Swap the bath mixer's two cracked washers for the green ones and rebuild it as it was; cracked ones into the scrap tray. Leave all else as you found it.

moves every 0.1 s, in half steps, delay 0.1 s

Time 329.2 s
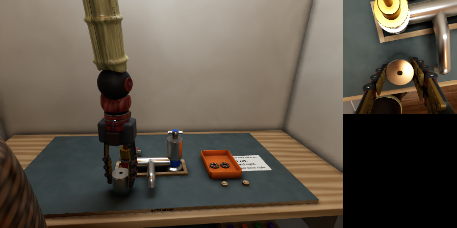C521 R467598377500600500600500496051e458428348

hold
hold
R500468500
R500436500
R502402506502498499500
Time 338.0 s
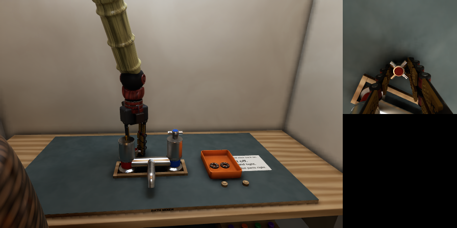C521 R470604427500600500581500559035e455450366

R499390496503488501500
R499378488500486500500
R499372484500484500500
R498374479498486501500
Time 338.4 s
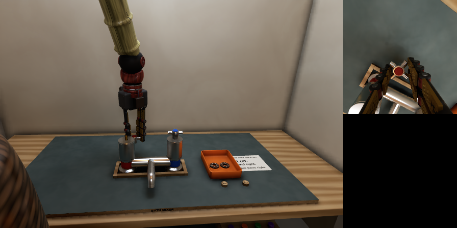C521 R470586426500600501576499565035e454435361

R497380466498486501500
R496388450497486499500
R492412423497486499500
R490444406498488501500
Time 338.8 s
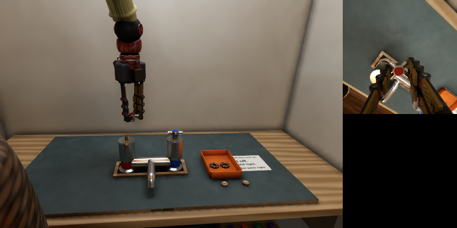C521 R469563420500600501569499572035e452415350

R492486412498490501500
R494512434498492501500
R497520466
hold
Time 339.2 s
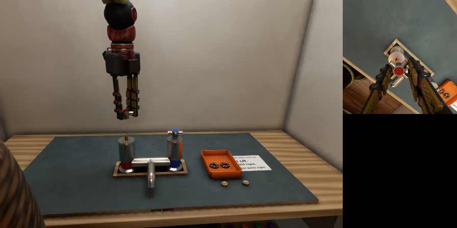C521 R467558403500600501564499577035e451406340

hold
hold
hold
R501496494
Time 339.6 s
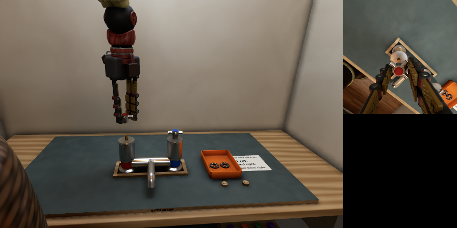C521 R467559403500600500563500577035e451406340

hold
R502498496
hold
hold
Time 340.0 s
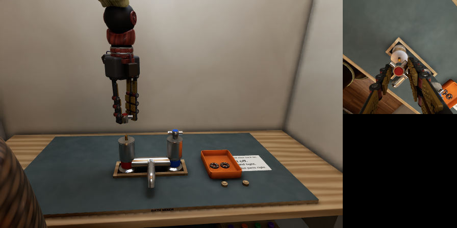C521 R467559402500600500563500577035e451406340

hold
R499518496
R501538497
R501550497
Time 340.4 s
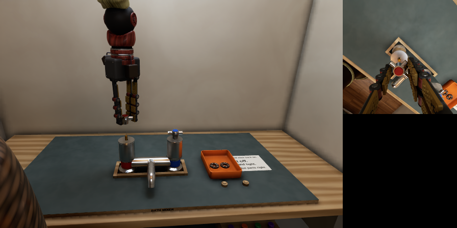C521 R467562402500600500563500577035e451407341

R501542502
R501532497
R499522496
R501516497
